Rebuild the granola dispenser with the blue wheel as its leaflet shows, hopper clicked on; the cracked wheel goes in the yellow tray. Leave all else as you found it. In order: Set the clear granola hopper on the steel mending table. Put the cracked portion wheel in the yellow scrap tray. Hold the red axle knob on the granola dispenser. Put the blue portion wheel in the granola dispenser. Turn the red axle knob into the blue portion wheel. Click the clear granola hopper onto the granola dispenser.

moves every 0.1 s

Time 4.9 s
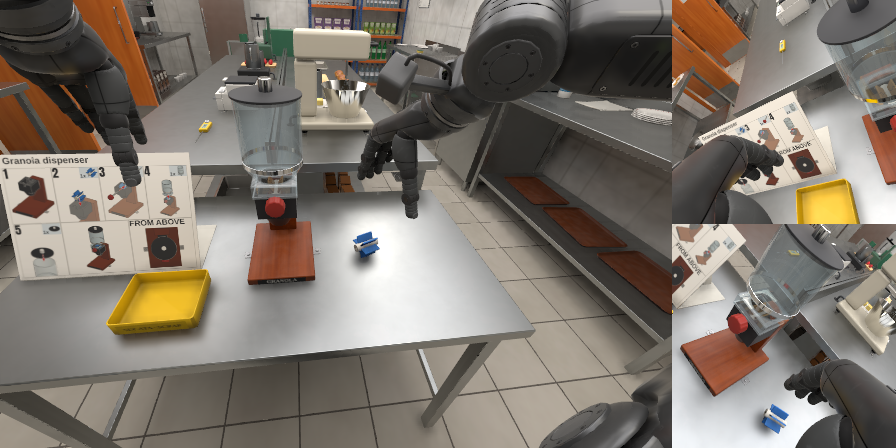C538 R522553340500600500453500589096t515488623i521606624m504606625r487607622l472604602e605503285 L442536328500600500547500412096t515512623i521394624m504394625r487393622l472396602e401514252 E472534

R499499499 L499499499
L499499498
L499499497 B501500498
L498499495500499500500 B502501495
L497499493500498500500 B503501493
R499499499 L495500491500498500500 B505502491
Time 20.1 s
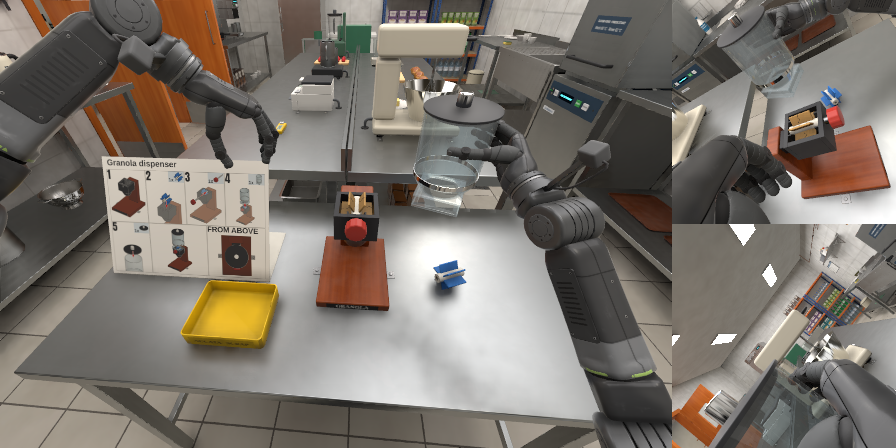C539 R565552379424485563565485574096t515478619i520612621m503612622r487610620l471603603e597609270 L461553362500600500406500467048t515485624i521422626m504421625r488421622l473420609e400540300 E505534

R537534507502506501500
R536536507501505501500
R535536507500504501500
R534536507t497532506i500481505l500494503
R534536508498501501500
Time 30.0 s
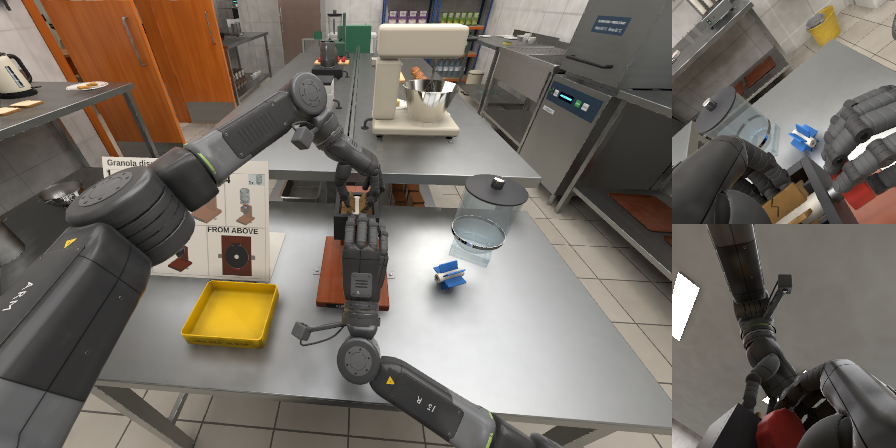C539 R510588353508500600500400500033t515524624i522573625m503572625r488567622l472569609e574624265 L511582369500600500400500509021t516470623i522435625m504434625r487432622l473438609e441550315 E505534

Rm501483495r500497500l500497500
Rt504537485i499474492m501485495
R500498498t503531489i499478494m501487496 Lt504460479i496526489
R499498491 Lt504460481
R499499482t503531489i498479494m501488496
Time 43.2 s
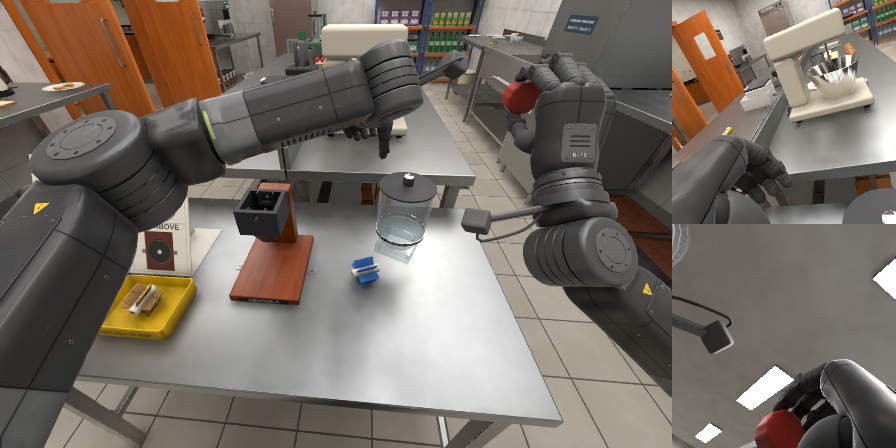C539 R564527351508499600500400499033t515523624i522571626m503571625r488564622l472566609e613593265 L520554382519590538532531411048t515485624i521422625m504421625r487422622l472419610e442534313 E505534

B501479500
B500490500
hold
hold
hold
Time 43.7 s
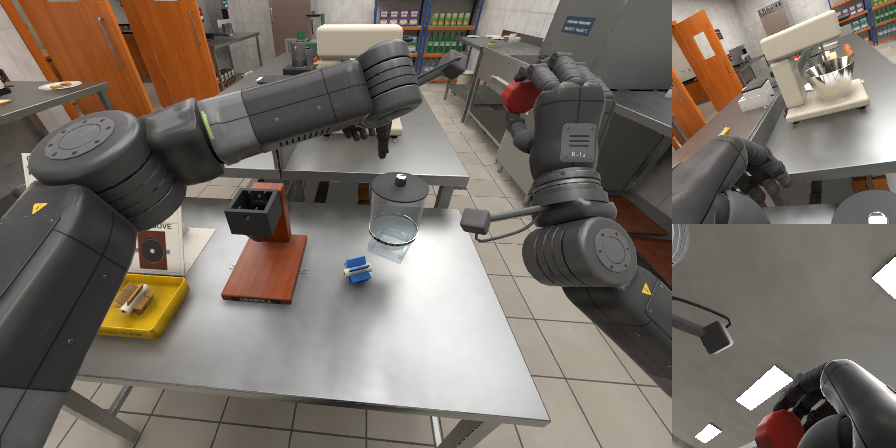C539 R564526351508499600500400499033t515523624i522571626m503571625r488564622l472566609e616593265 L520554382520590538533531411048t515485624i521422625m504421625r487422622l472419610e445534313 E505534

hold
hold
hold
hold
hold
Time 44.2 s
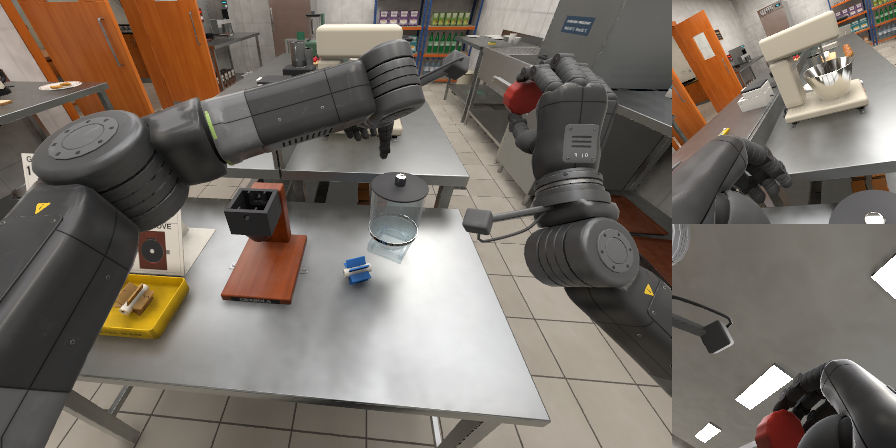C539 R565527351508499600500400499033t515523624i522571626m503571625r488564622l472566609e616593265 L520554382519590538532531411048t515485624i521422625m504421625r487422622l472419610e446533313 E505534

Ri498475491m502486495 L497506497498500501500
L497515495496499502500
R500499499 L495527493493498504500
Rt506539484 L493535491490498505500
Rt506540484i498474491 L492543491489498505500e501514503
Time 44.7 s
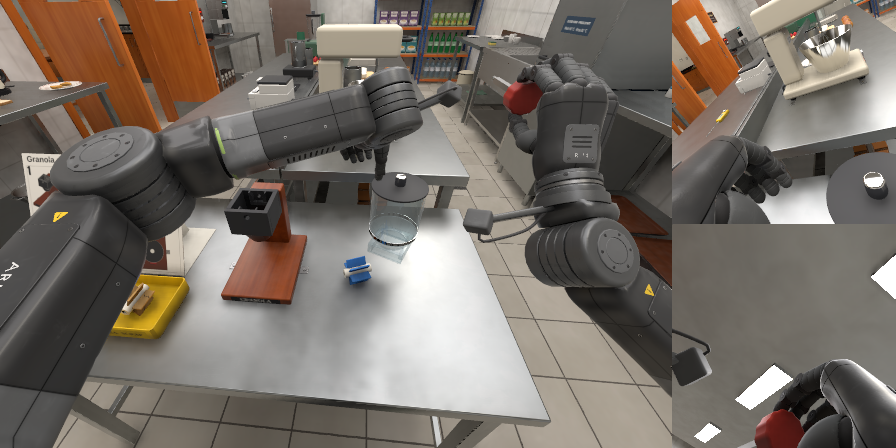C539 R565527351508499600500400499033t515523624i522571625m505571625r488564622l472566609e616593264 L518567378513595528533522408048t515485624i521422625m504421625r487422622l472419610e446538314 E505534

L492547490489498506500
L493549490489499506500
L495549490490500505500
Rt505538485i499475492 L496549489491500504500
L497548488492501504500e503520502
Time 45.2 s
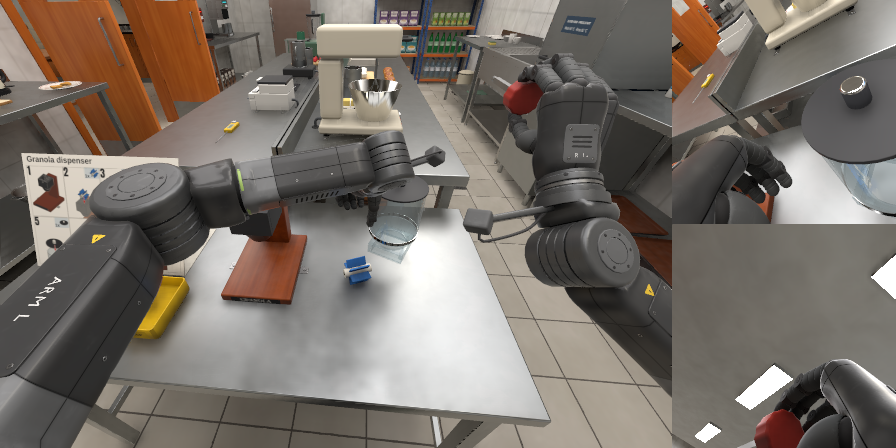C539 R565527351508499600500400499033t515522624i521571625m505571625r488564622l472566609e616593264 L515594373504599510533508406048t515485624i521422625m504421625r487422622l472419610e447548315 E505534

Rt505537486i499476492m500487495 L497545488492502503500e502518501
L498539489493502502500
L498529492495502502500
Rt504536487 L499519494497502501500
L499508497
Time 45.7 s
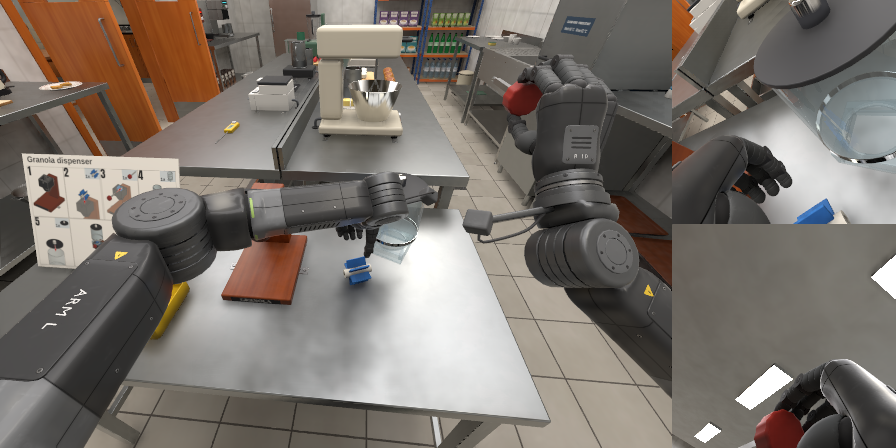C539 R565527352508499600500400499033t516522624i521571625m504570625r488564622l472566609e616593264 L515611368500600500529500404048t515485624i521422625m504421625r487422622l472419610e447557316 E505534

hold
hold
L499505498
L499513498
L499519498499499500500
Rt503536487 L499519499
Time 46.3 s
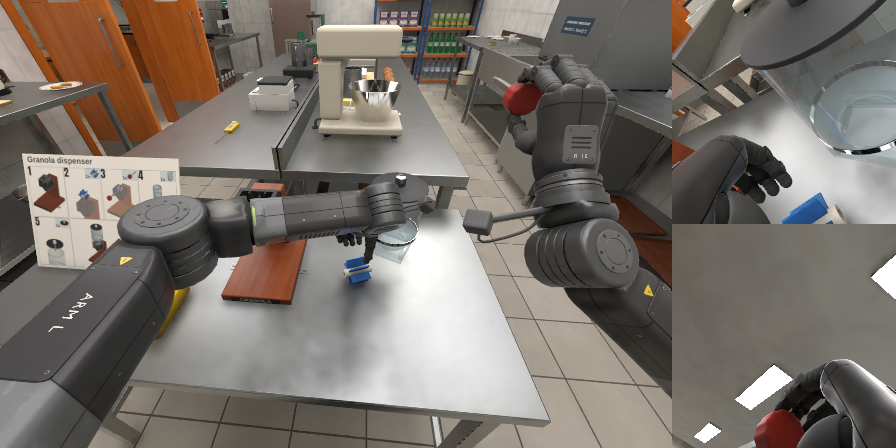C539 R565527352508499600500400499033t516522624i521571625m504570625r488564622l472566609e616593264 L515616368500600500530500405048t515485624i521422625m504421625r487422622l472419610e448560316 E505534

L499517498
L499514498
L499512499e503504500
L499510499
L499509499
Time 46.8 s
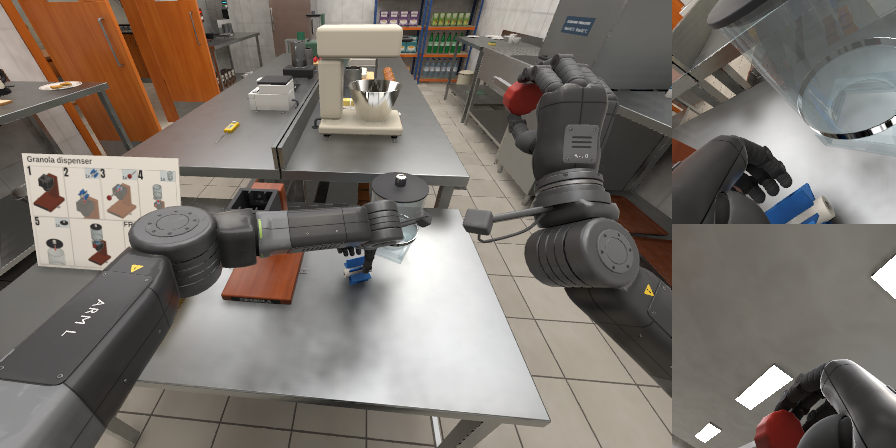C539 R565527351508499600500400499033t515522624i521571625m504571625r488564622l472566609e616593264 L515624368500600500530499405048t515485624i521422625m504421625r487422622l472419610e448564315 E505534

L499508499
L499505500
hold
hold
hold
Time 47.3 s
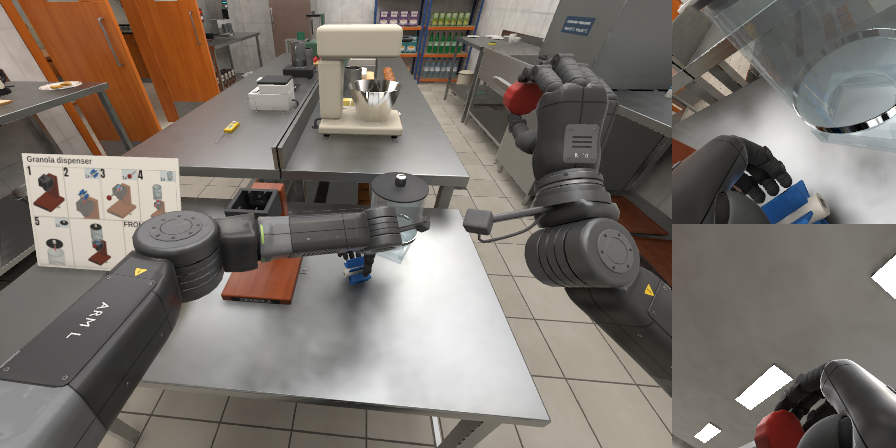C539 R565527351508499600500400499033t515522624i521571625m504571625r488564622l472566609e616593264 L515627368500600500530500405048t515485624i521422625m504421625r487422622l472419610e449565315 E505534

L500498498500501501500t500494500i500506500m500505500r500506500l500504500
Rt502536487i499477493m501487496 Lt500489500i500511500m500511500r500511500l500509500
Lt500488500i500512500m500512500r500512500l500510500
Lt500489500i500511500m500512500r500511500l500510500
Lt500497500i500506500m500505500r500503500l500509500
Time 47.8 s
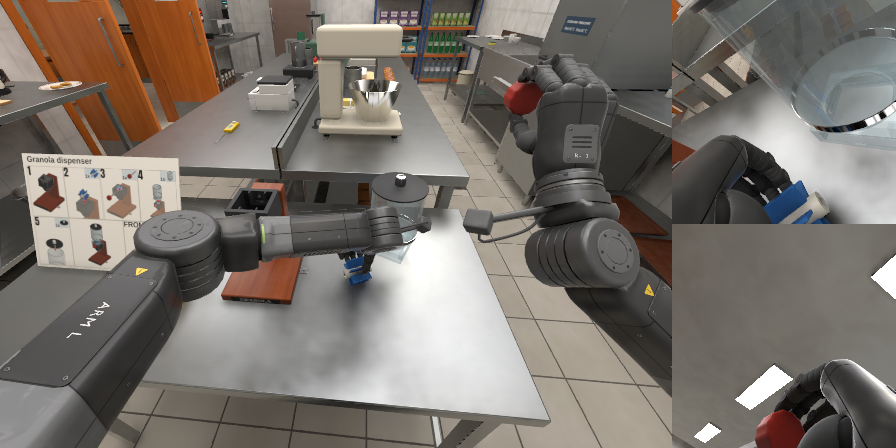C539 R565527351508499600500400499033t514522624i521571625m504571625r488564622l472566609e616593264 L515626368499600500529500404027t515475625i521434626m504434626r487434622l472431610e449565315 E505534

Lt500499500i500502500m500500499l500505500
Rt504535487 Lt501480494i499510497m500503498r501504499l500505499
Lt504463485i499518493m500508497r501505498
Rt504535488 Lt506453475i499525489m501512495r501507498
Ri499478493 Lt505457478i499526489m501512495r501508497
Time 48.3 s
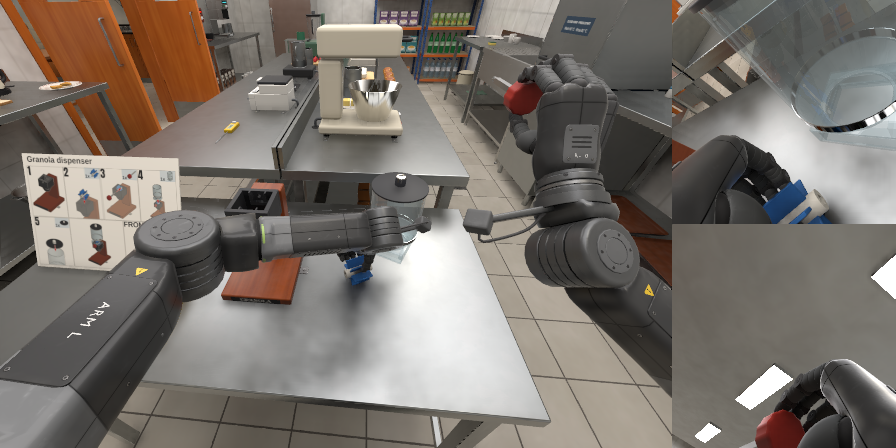C539 R565527351508499600500400499033t514522624i521571625m504571625r488564622l472566609e616593264 L515626368499600499529500404020t517470623i522435625m504435625r488434622l472437609e449565315 E505534

Li498528489m501514495l500502500
hold
Lt503460479i496527489
L499497499t503460480i492524490m500512495
L499491499t502462482i491521491m500511495r500508498
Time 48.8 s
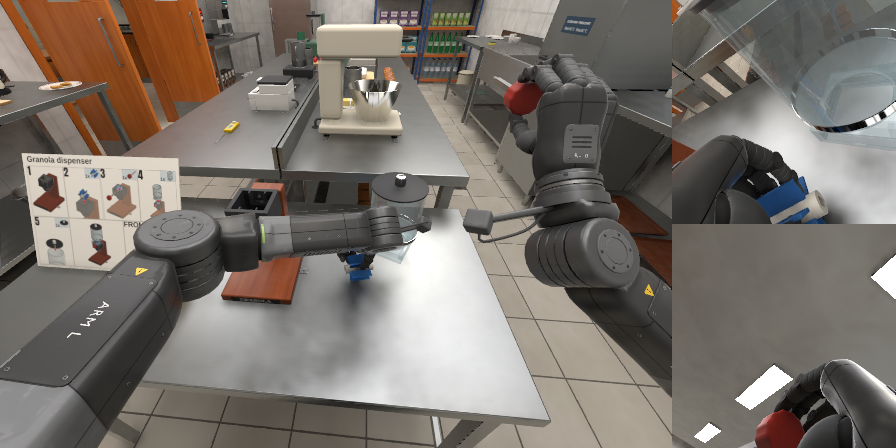C539 R565527351508499600500400499034t514522624i521571625m504571625r488564622l472566609e616593264 L515626368499600499529500404011t515465622i527440624m505438624r488435621l472439609e449565315 E505534

L499484499t504470486i491519492m500511496r500507498l500502500
Rt505535487 L499478500t504472488i494520492m500510496
L499474500t505473489i497519493m500509497r500506498
L499477499t506474489i501518494m500507497r500504499
Rt506540484i499475492m501486495 L499482499t506476491i501517495r500503499
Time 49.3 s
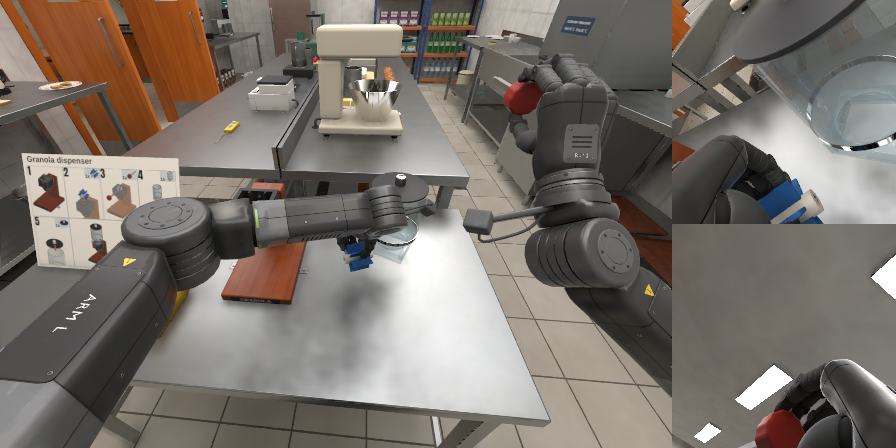C539 R565527351508499600500400499033t514522624i521571625m504571625r488564622l472566609e616593264 L515615368499600500529500404012t514465622i522439625m504439624r488438621l472441609e448560316 E505534

Rt506541483i499474491m501485495 L499490499t505478492m500506497
Lt505479493i498515495m500506498
Lt505481494
Rt505541483 Lt505481494m501505498r500503499
hold
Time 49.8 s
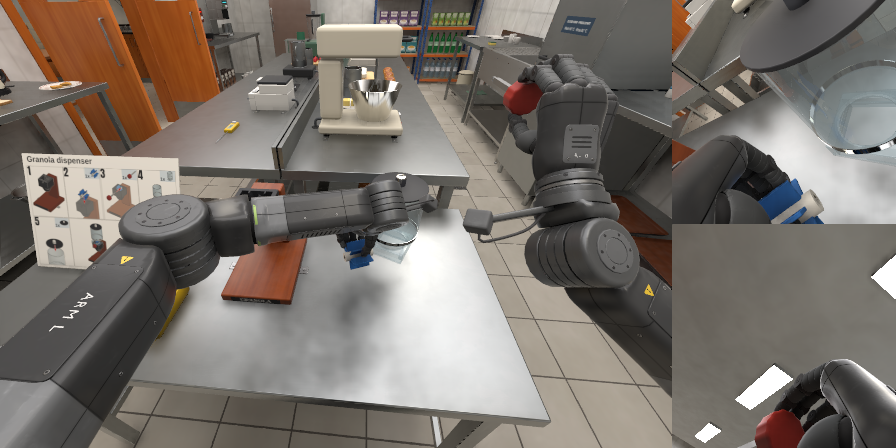C539 R565527351508499600500400499033t515523624i521571625m505571625r488564622l472566609e616593264 L515614368499600499529500404013t514466622i521438625m504439624r488438621l472441609e448559316 E505534

Rt505539485i499475492m500486495 L499497499501501500500t505482494
Rt504538486i499476492 L499496499501504500500m500505498e496495500
Rt504537486 L498493500501509500500
Rt504536487i500477493m501487495 L498491500501513500500
Rt504535487 L498489499501516500500
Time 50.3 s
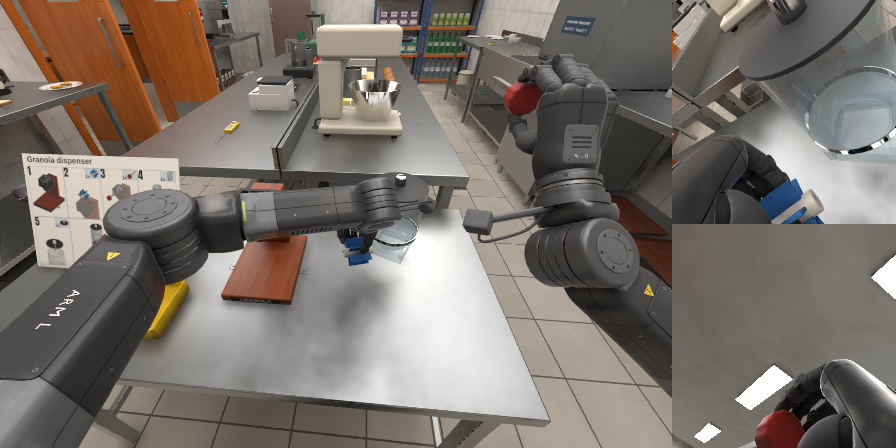C539 R565527351508499600500400499033t515522624i521571625m504571625r488564622l472566609e616593264 L515612368499600501515501401013t514466622i521438625m504439624r487438621l472441609e445557316 E505534

L498488499502518501500
L498486500502519501500
L498486500502519500500
L498485500502519500500e482492498
L498485499502519500500e483491498
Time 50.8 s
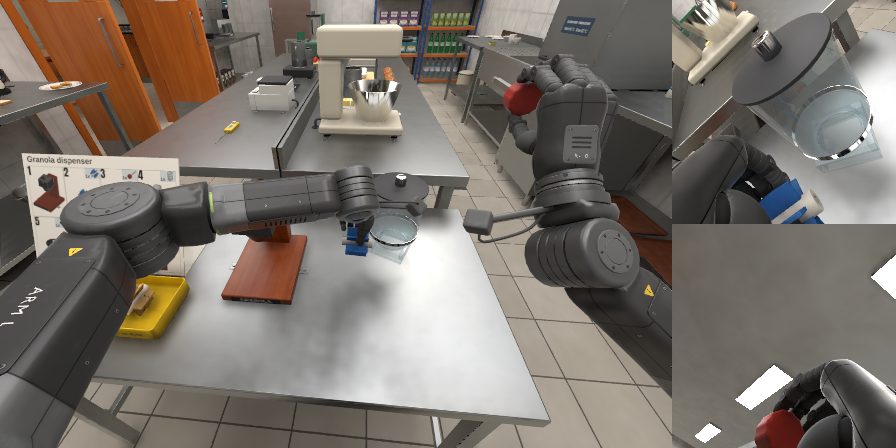C539 R565527352508499600500400499033t515522624i522571626m504571625r488564622l472566609e616593264 L514605368499600505480505402013t514466622i521438625m504439624r487438621l472441609e435554315 E505534

L498484499502519501500
L498484499502519501500
L498482499502519500500
L498482499502519500500
L498481499502519501500
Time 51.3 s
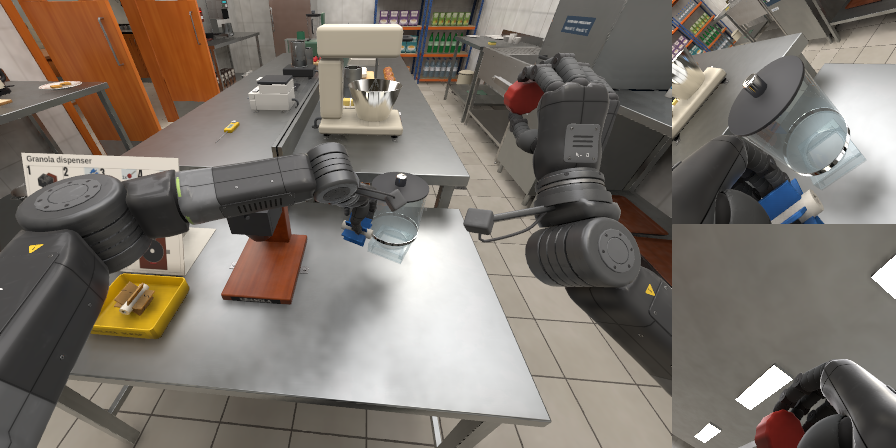C539 R565527351508499600500400499033t515522624i522571626m504571625r488564622l472566609e616593264 L514596368500600509448508415013t514466622i521438625m504439624r487438621l472441609e428551314 E505534

L499479499502519501500
L499479499502519501500
L499479499502519500500t506481494i499516494m500506497
L499478499502519500500
L499477499502519501500e499492499
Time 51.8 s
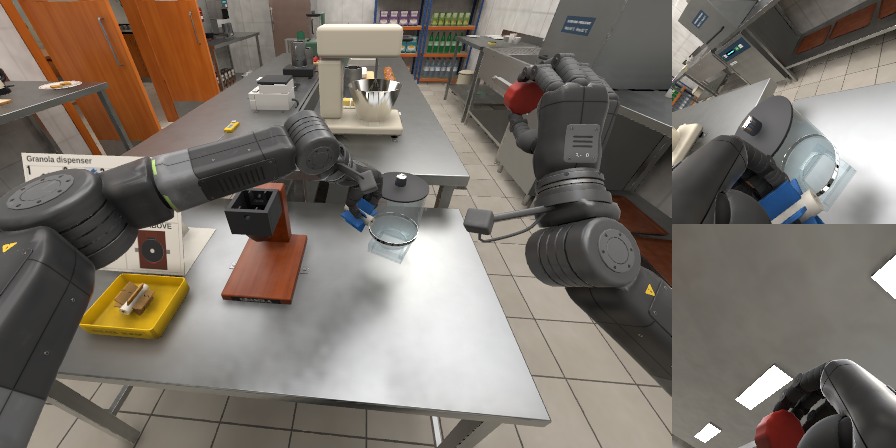C539 R565527351508499600500400499033t515522624i522571626m504571625r488564622l472566609e617593264 L514586368502599513422509438012t515466622i520438625m504440624r487439621l472441609e424549313 E505534

L499476500502519501500
L499475500502519500500t506480494i500517494
L499476500501519500500t506480493
L499475500501519500500t506479493
L499474500501519500500t506480493
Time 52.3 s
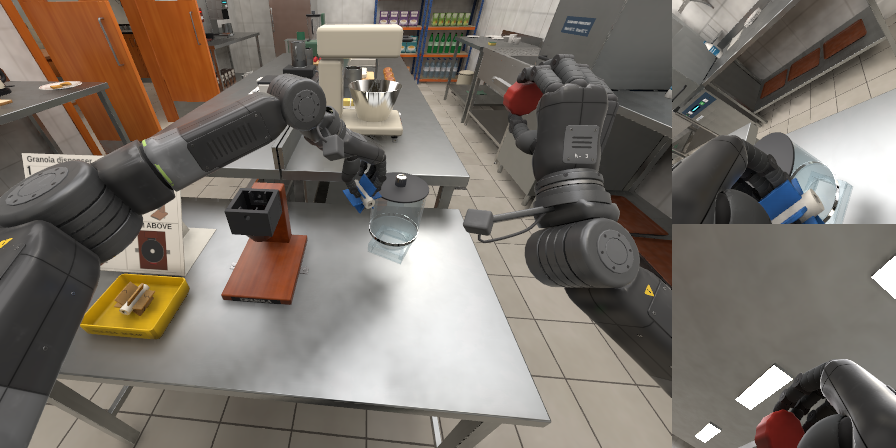C539 R565527352508499600500400499033t515522624i522571626m504571625r488564622l472566609e616593264 L514573369506599514406510469012t515466622i522439625m504439624r487438621l472441609e426547313 E505534

L499474500501519500500
L500473501501519500500
L500473501501519500500
L499474502501519500500
L499475502501518499500
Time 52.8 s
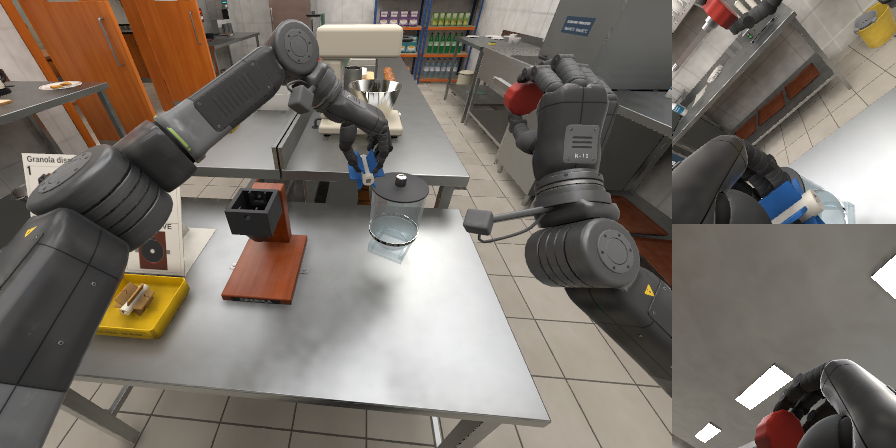C539 R565527351508499600500400499033t515522624i522571626m504571625r488564622l472566609e616593264 L515560370511599512401511503012t515466622i522439625m504439624r487438621l472441609e436543314 E505534

L499479501501514499500
L499484500501510500500
L499490499501506500500t506481494
hold
hold
hold
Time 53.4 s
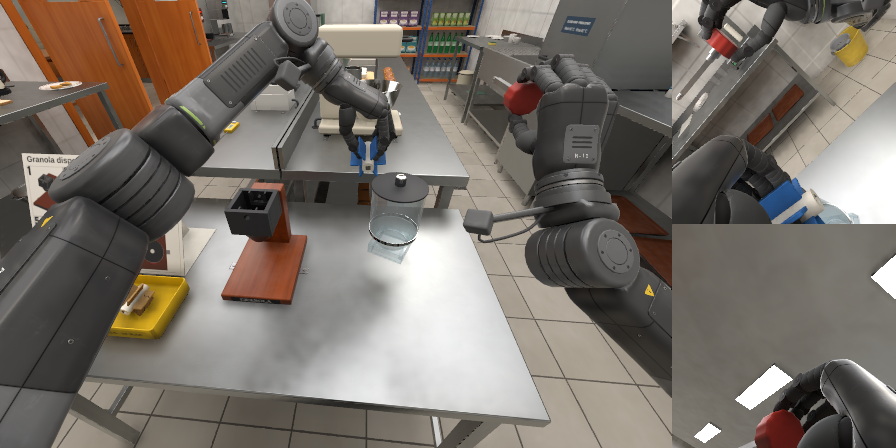C539 R565527351508499600500400499033t515522624i522571626m504571625r488564622l472566609e616593264 L515555371513598511402511516012t515466622i522439625m504440624r487438621l472441609e445539314 E505534

B500503500
B500512500
B500525500
B500538500
B500549500
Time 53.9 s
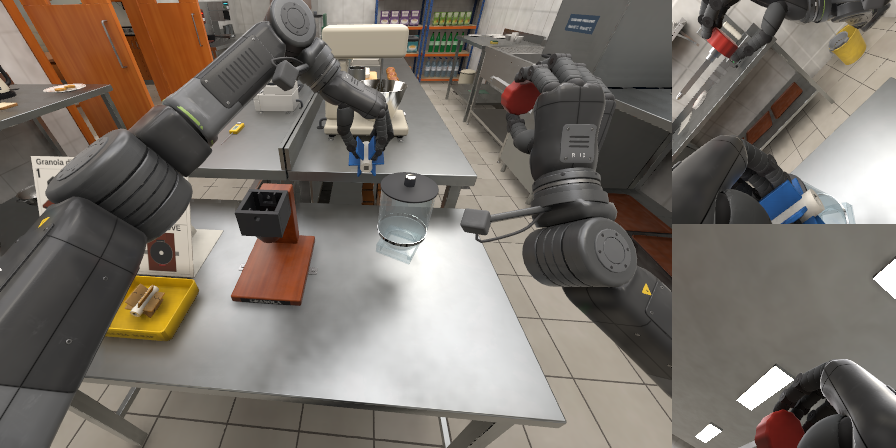C539 R564527352508499600500400499033t515522624i522571626m504571625r488564622l472566609e614593265 L513555371513599512402511516012t515466623i522439625m504440624r487438621l472441609e441539314 E505534

B500556500
B500561501
B499562501
B499559500
Lt507481494i498518493m501507497 B500555500
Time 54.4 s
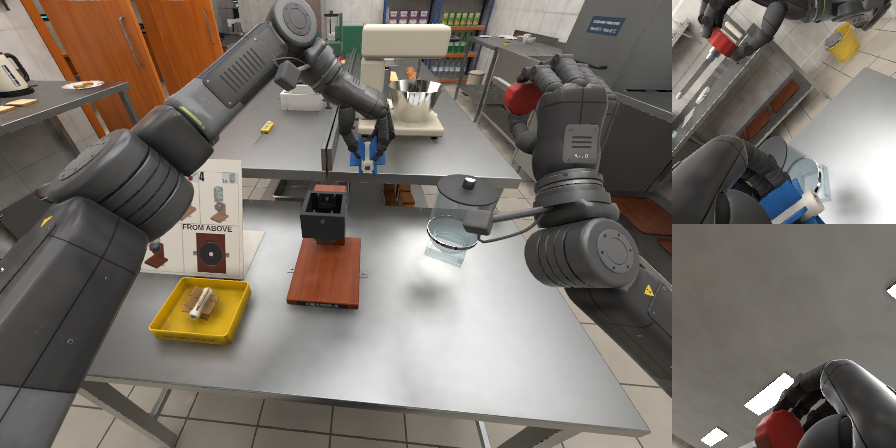C539 R565527351508499600500400499033t515522624i522571626m504571625r488564622l472566609e617593264 L515555371513598511402511516012t515466623i522439625m504440624r487438621l472441609e445539314 E505534

L500498499 B500548500
B500538500
B500525500
Rt505534488 B500512500
Lt506480494r500503499
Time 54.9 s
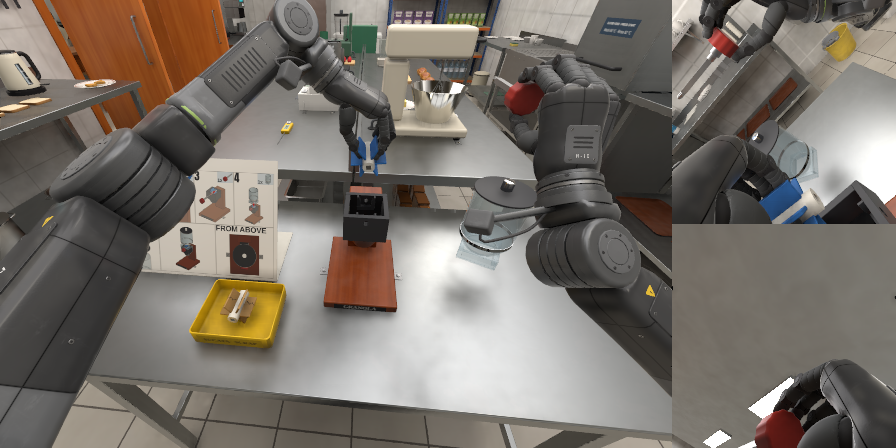C539 R566527351508499600500400499033t515522624i522571626m504571625r488564622l472566609e619593264 L516555371514598511402512516012t515466623i521439625m505440624r487439621l472441609e447538314 E505534

hold
hold
hold
hold
Rt503535487i498477492m501488496
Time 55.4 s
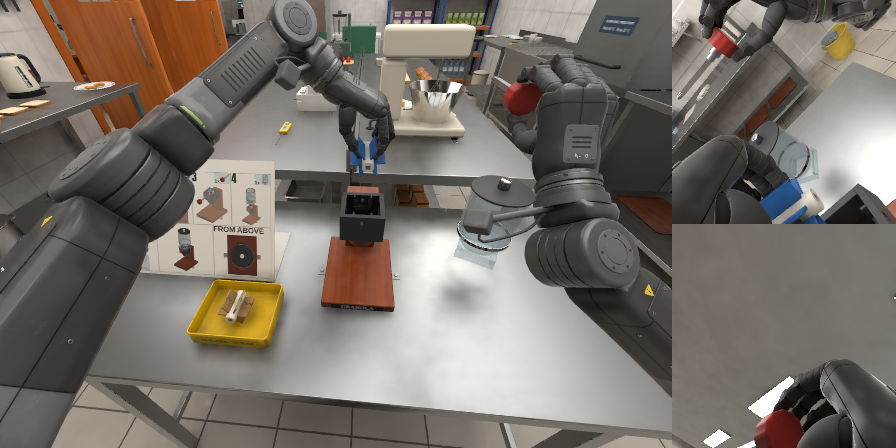C539 R565527351508499600500400499033t516522624i522571626m504570625r488564622l472566609e616593264 L515555371513598511402511516012t515466623i521438625m505440624r487439621l472441609e445538314 E505534

Rt503538485i498475491m501487495
Rt504539484
Rt504541484i499474491m501486495
Rt504541483
Rt504540484 L498501498499500500500
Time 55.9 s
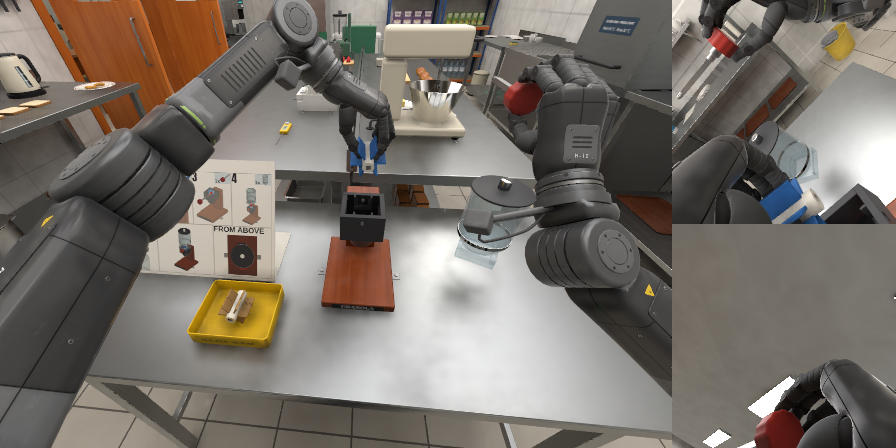C539 R565527351508499600500400499033t515522624i521571625m505571625r488564622l472566609e616593264 L515555371513598512402511516012t515466623i521438625m505440624r487439621l472441609e445538314 E505534

Rt504539485i499475492 L496508497497500502500
Rt504538486i499476492m501487496 L496516496494500503500
Rt504537486 L497522496490500505500
Rt504536487 L498523496489500505500
Ri499477492 L500520497492500504500
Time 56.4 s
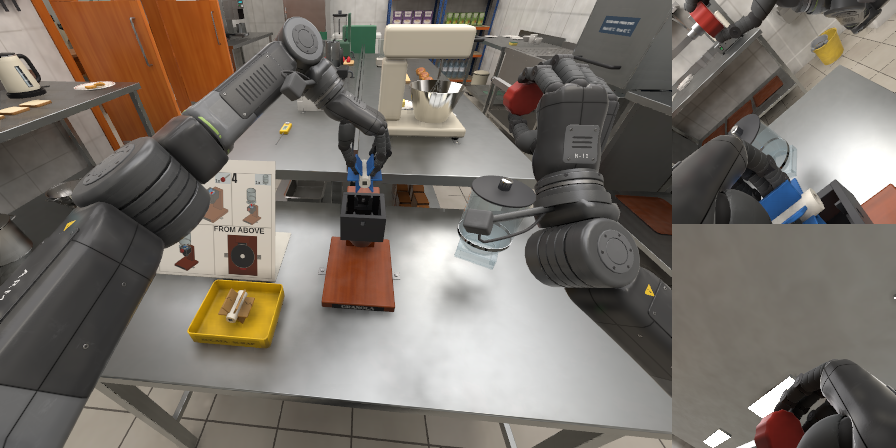C539 R565527351508499600500400499033t515522624i521571625m505571625r488564622l472566609e616593264 L514564369507600499401507515012t515466623i521438625m505440624r487439621l472441609e449541314 E505534

Ri499477493m500488496 L499517497496500502500
Rt504535488 L498515498
L498512498t506481494i499519493m500508496
L499505499500500500500
hold
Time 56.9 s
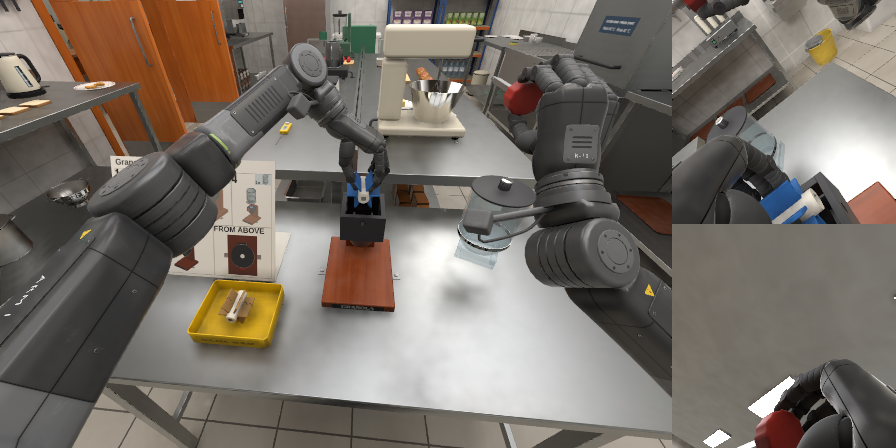C539 R565527351508499600500400499033t515522624i521571625m504571625r488564622l472566609e616593264 L514571369505600495401506514012t515466623i520439625m504440624r487439621l472441609e450545315 E505534

hold
hold
hold
hold
L498499498
L498498498
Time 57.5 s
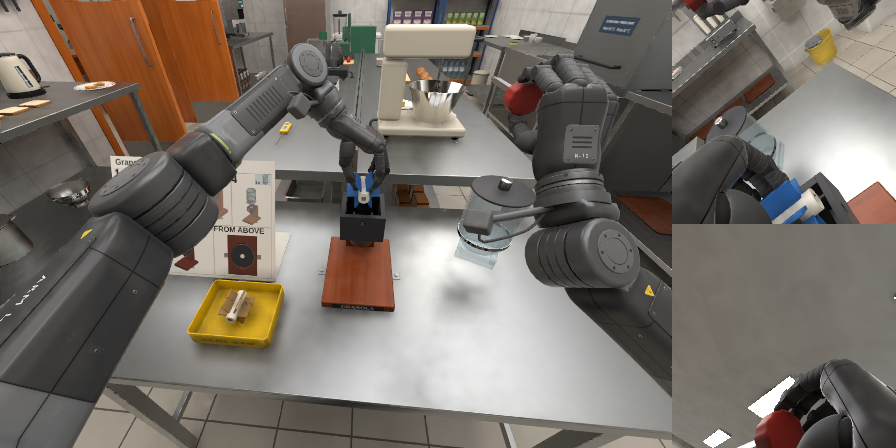C539 R565527351508499600500400499033t515522624i521571625m504571625r488564622l472566609e616593264 L514571369505600495401506514012t515466623i520438625m504440624r487439621l472441609e450545315 E505534

hold
hold
L499499499
hold
hold
L499503498500501500500
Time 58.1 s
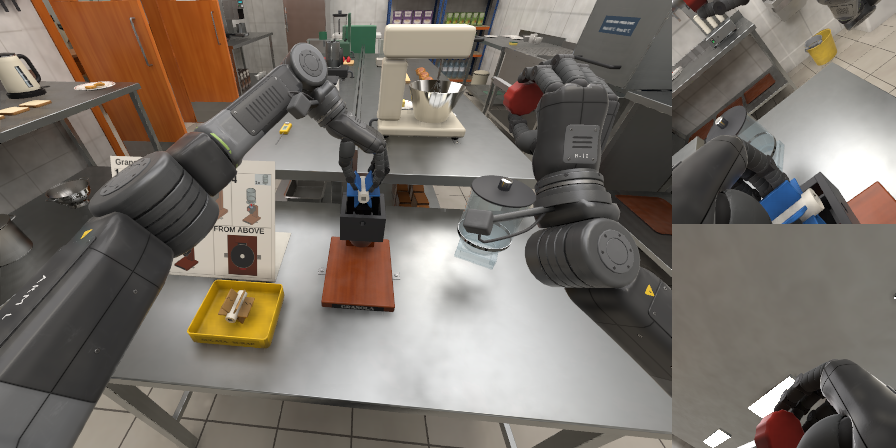C539 R565527351508499600500400499033t515522624i521571625m504571625r488564622l472566609e616593264 L514571369505600495401506514012t515466623i520438625m504440624r487439621l472441609e450545315 E505534

L500509498501503501500
L500513499501503502500t505481494
L500513499501502501500
L500512499
L499511499500501500500
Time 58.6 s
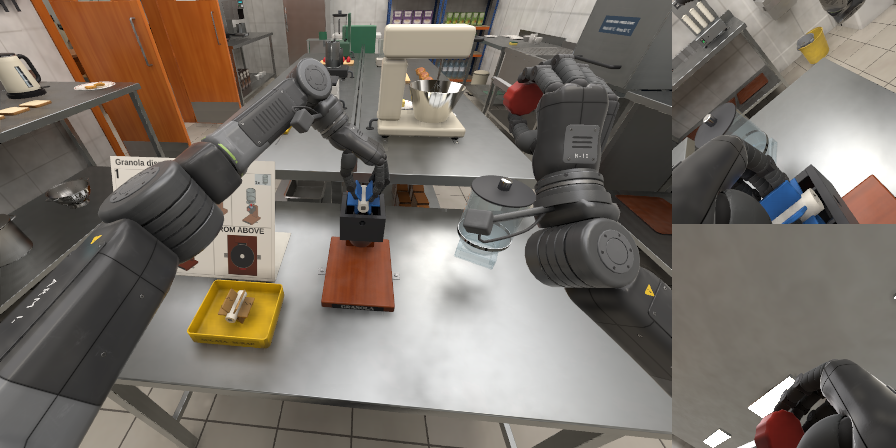C539 R565527351508499600500400499033t515522624i521571625m504571625r488564622l472566609e616593264 L514577369503600496402504518012t515466623i520438625m504440624r487439621l472441609e450548315 E505534

L498511499
L499511498
L499510498
L498509499
L498506499
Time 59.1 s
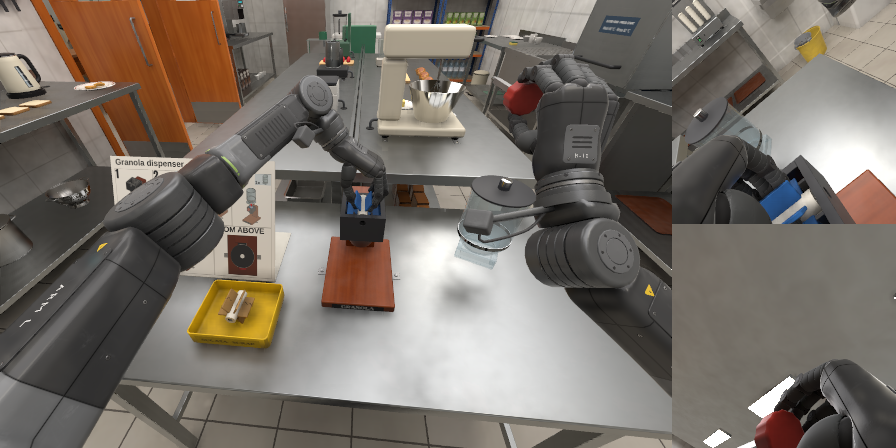C539 R565527351508499600500400499033t515522624i521571625m504571625r488564622l472566609e616593264 L514583369503600495402504519012t515466623i520438625m504440624r487439621l472441609e449552316 E505534

hold
hold
R493504498 Lt503488497i500513496m500505498r500502500
R486511498501501500500 L499501499t501497499i500503499m500501499r500501500
R477521497503502499500 Lt500501500i500499500m500499500r500499500l500499500
